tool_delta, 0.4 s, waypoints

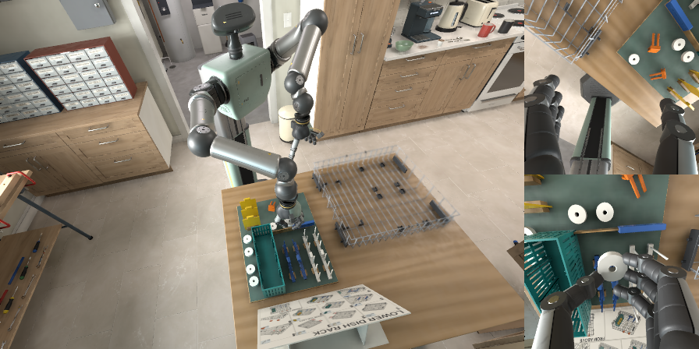R 33 851 479, 5 100 1, 98 -5 20, 23, tips 0 -19 143, 23 22 146, 0 22 146, -23 8 142. L 106 726 778, 0 100 0, -66 0 -75, 126, tips 0 76 145, 23 -74 147, 0 -74 147, -23 -74 147. Base. Camera 1014, -7 75 66, 100 10 0

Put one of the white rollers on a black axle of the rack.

R501499499500500500485t500512496i500487496m500486496r500504501 L500501500500500500500t500499500i500501500m500501500r500501500 B500500500
